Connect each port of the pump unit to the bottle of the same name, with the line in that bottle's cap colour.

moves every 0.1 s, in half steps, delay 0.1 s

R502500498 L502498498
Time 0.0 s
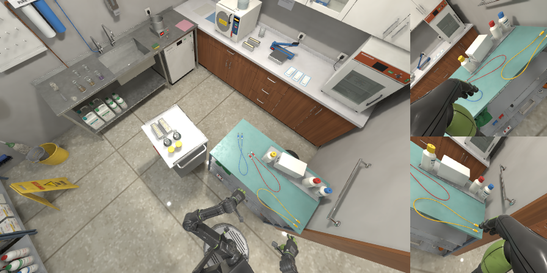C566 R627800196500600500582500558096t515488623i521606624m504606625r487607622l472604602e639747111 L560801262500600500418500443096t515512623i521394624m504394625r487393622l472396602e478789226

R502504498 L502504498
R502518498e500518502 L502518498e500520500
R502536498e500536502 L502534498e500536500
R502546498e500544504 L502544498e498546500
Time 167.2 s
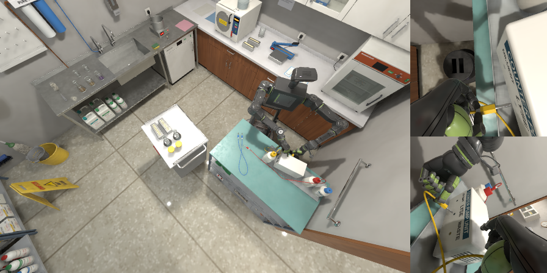C566 R682845364491590457569474432071t515488623i515604624m507543574r490540566l479539560e609788445 L718867367427568506433427514000t516463606i519446608m507455562r490457555l478458550e795798411

R500504502 L494498496
R500508504 L493498493
R498510504 L491498491
R498510504 L491496491
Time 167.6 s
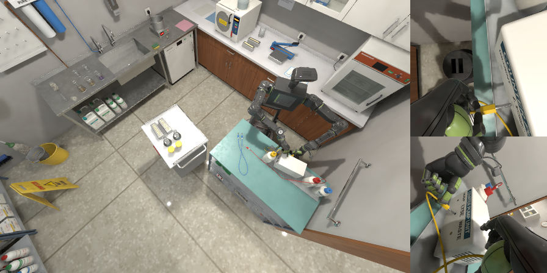C566 R682846364491590457569475432071t515488623i515604624m507543574r490540566l479539560e610789445 L717867365427568506433427514000t516463606i519446608m507455562r490457555l478458550e794798410

R498512504 L491496489
R498514506 L493498489
R498518506 L493498489
R498522506 L491496487t503493497i502508496
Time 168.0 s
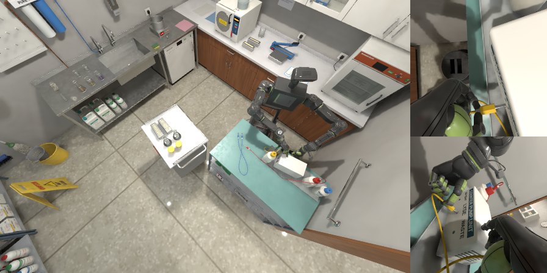C566 R682848364491589456569474432072t515488623i514607623m507543574r490540566l479539560e609791445 L715867363427569506433427514000t516463606i519446608m507455562r490457555l478458550e792799409

R496524506i503498501 L491498487t503491496i502509495
R496524504 L491498487t504490496i502510494
Ri506495503 L491496487t504489495i501512493
Ri507493504 Lt504488494i502513492
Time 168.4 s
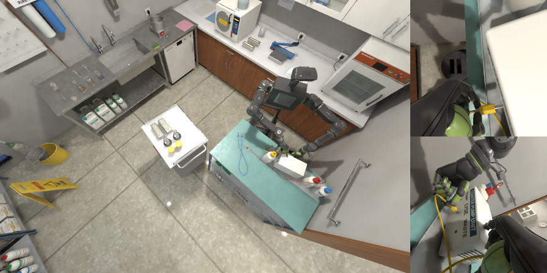C566 R682850365492589454569472433074t515488623i511610621m507543574r490540566l479539560e608794445 L715867362427569506433427513000t515462605i520446608m507455562r490457555l478458550e790799408

R498520502506500504500i508492504 Lt504487493i503514491
Ri508490504
Ri508489505
Ri508487505
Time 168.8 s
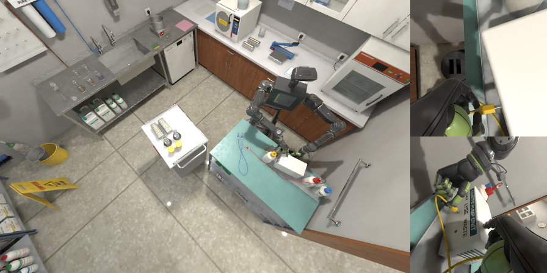C566 R682850365493588454568471433074t515488623i512611621m507543574r490540566l479539560e608795445 L714867361427569506433427513000t515462605i519446608m507455562r490457555l478458550e790799407

Ri508486506
Ri508485506
Ri508484506
Ri508484506 L495496494
Ri508484506 L493496491
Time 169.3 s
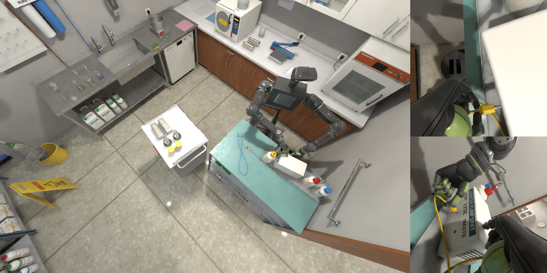C566 R682850365493588453568470433073t515488623i513609622m507543574r490540566l479539560e608795445 L714867361427569506433427513000t515462605i519446608m507455562r490457555l478458550e790799407

Ri509483506 L489496487
Ri509483506 L487496485
L485494483
Ri508482505 L484492481
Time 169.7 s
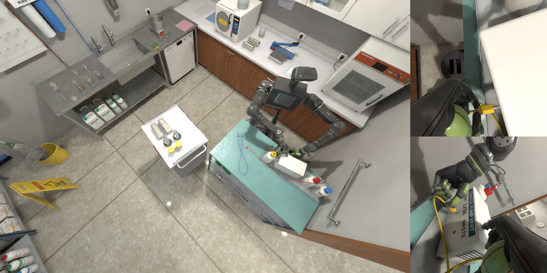C566 R682849365493588453568470433073t515488623i515608623m507543574r490540566l479539560e608795445 L714868361428569506432428513000t514462604i519446608m507455562r490457555l478458550e789799407

L482492478
Ri508482505 L480492474
Ri508481506 L478492474
hold
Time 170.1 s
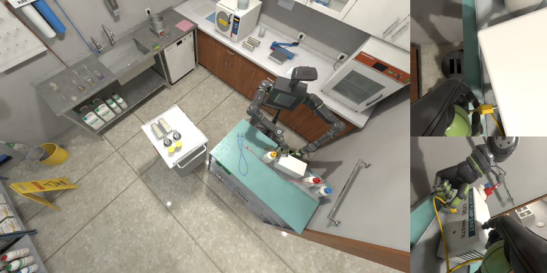C566 R682849365492588453568470433073t515488623i515608623m507543574r490540566l479539560e608795445 L714868360428569506432428512000t513461604i519446608m507455562r490457555l478458550e787799406

Ri508480506
Ri508480506
Ri509480506
Ri509479506
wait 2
L480490476
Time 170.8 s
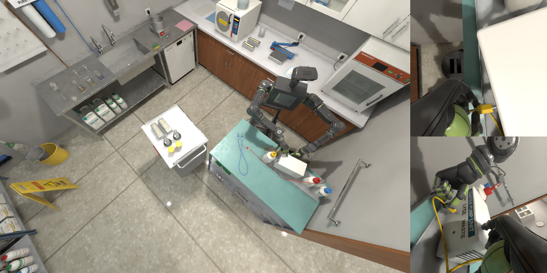C566 R682849365492588453567470433072t515488623i515607623m507543574r490540566l479539560e608795445 L713868360428569506432428512000t513460603i519445608m507455562r490457555l478458550e787799406

L478488476
Ri508479505 L478488476
hold
L480488476
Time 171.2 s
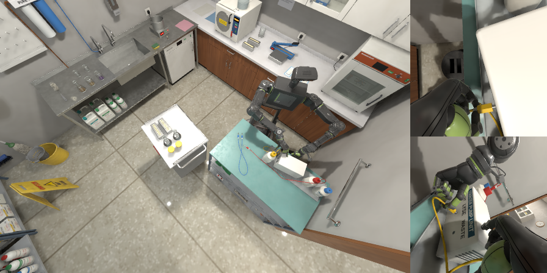C566 R682849364492588453567470433072t515488623i516607623m507543574r490540566l479539560e608795445 L713867360428569506432428512000t513460603i519445608m507455562r490457555l478458550e787799406

Ri507478506
hold
hold
Ri507477506
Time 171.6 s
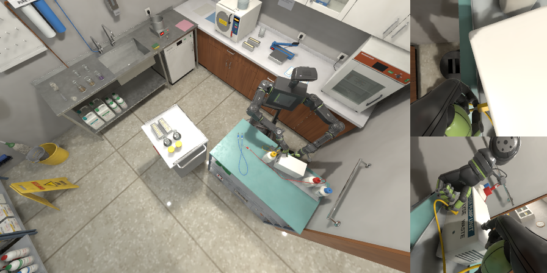C566 R682849364493588453568470433072t515488623i516606623m507543574r490540566l479539560e608795445 L711867359428569506432428512000t514459603i519445609m507455562r490457555l478458550e786799405

hold
L487490491
R495528508
L487490493
Le492492495
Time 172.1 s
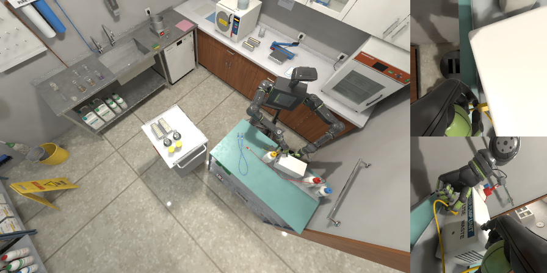C566 R682849364493588453568470433071t515488623i516605624m507543574r490540566l479539560e608794445 L711867359428569506432428512000t515459603i519445609m507455562r490457555l478458550e786799405

hold
L489490491
hold
Ri506479505
L494492496
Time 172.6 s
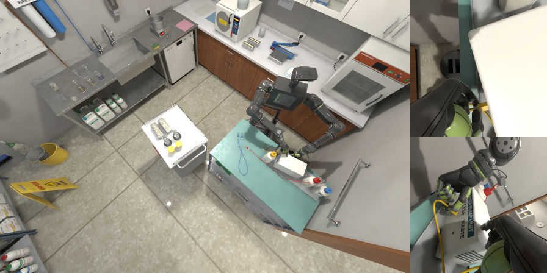C566 R682849364493588453568470433071t515488623i516605624m507543574r490540566l479539560e608794445 L711867359428569506432428512000t515458603i519444609m507455562r490457555l478458550e786798405

L502494500
L506498504
L509498507
Ri506481504 L510498505
